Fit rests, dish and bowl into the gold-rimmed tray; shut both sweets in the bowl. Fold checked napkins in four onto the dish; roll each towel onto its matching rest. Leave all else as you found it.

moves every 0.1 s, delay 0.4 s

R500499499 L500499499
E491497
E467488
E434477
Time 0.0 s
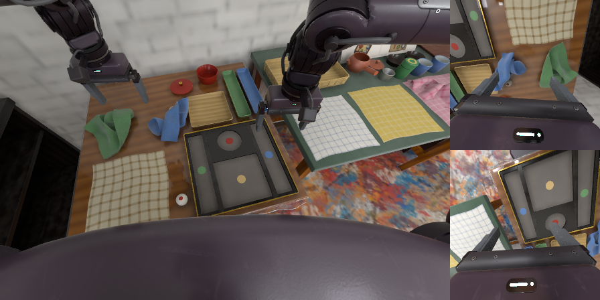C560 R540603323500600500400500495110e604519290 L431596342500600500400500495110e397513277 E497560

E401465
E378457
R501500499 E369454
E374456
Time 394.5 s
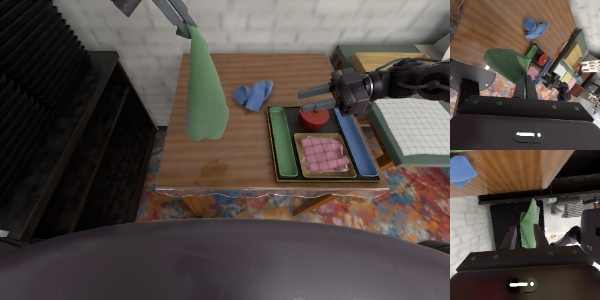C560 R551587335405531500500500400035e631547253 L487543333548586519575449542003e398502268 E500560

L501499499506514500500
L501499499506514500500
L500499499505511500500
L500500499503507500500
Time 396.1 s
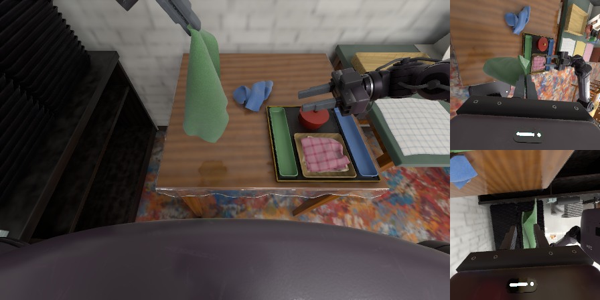C560 R551587335405531500500500400035e631547253 L489543333553584513585447496003e398502268 E500560

hold
R498500499504499500495
R496500500509497501500
R493500500513496501500
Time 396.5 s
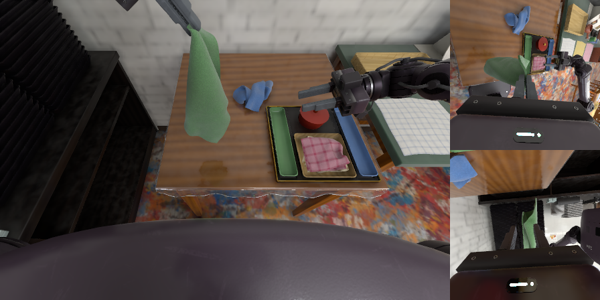C560 R551587335405531500500500400035e631547253 L489543333553584513585447496003e398502268 E500560

R492501499516495501500
R491501499518495501500
R491501499518495502500
R492500499518495502500e498496504
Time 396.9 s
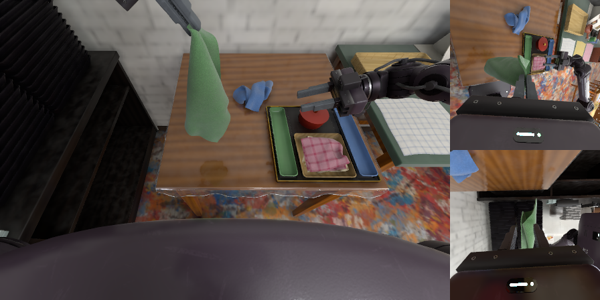C560 R550587335405530500503509400035e631547254 L489543333553584513585447496003e398502269 E500560

R492501499518495501500
R491500500518495501500
R491501500518495501500
R492501500518495501500
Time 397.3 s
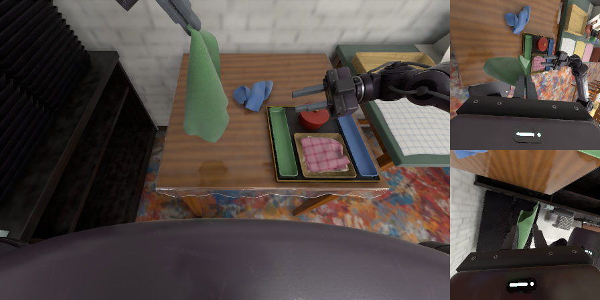C560 R546588335404528500511538408030e631547255 L489543333553584513585447496003e398502268 E500560

R492501499518495501500
R492500499518496502500
R492500499518496502500
R492501499518496501500
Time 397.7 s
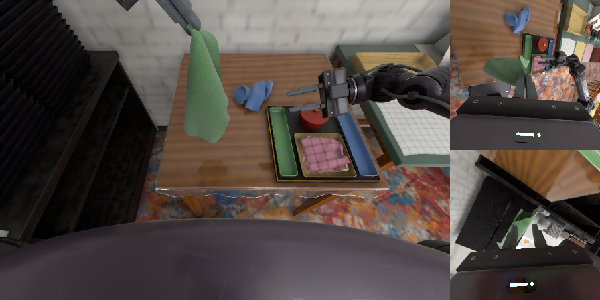C560 R542589335403526500517562423030e630547257 L489543333553584513585447496003e398502268 E500560

R491501499518496501500
R492501500518496501500
R492500500518496501500
R492500500518496501500
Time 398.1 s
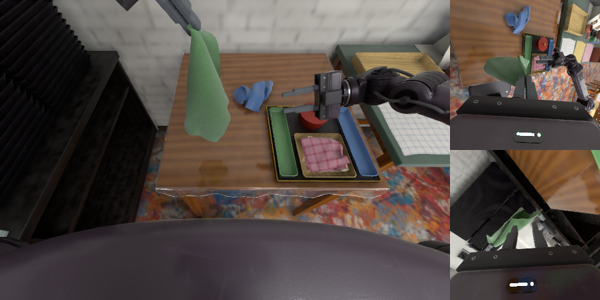C560 R539589335403524500519579442030e630547258 L489543333553584513585447496003e398502268 E500560

R492501499518496502500
R492501499518496502500
R492501499518496501500 L499500499
R492500500518496501500
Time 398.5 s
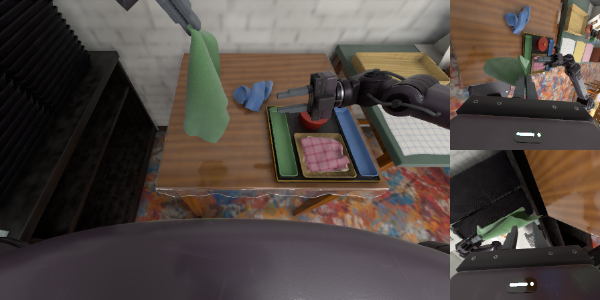C560 R536590336402522500521592467030e629547260 L489543333553584513585447496003e398502268 E500560

R491500500518497501500
R492501500518497501500
R492501499518497502500
R492501499518497502500
